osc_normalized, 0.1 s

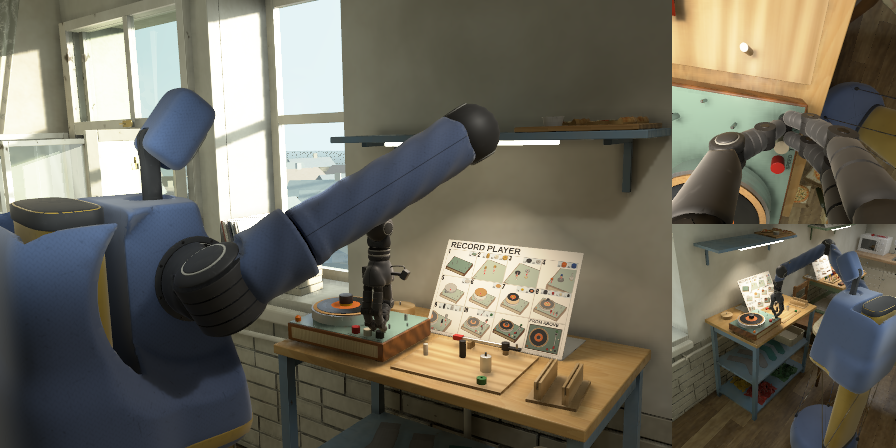R 667 14 102, -2 -1 -100, -94 -34 2, 0, tips 0 -9 177, 15 8 178, -15 11 178. Base. Camera -401 -1168 623, 61 78 -15, 78 -62 -3

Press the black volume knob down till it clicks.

[-0.002, 0.002, -0.037, 0.000, 0.000, 0.000, 1.00, 0.000, 0.052, -0.028, 0.000, -0.035, -0.018, 0.000, -0.035, -0.021, 0.000, 0.000, 0.000]
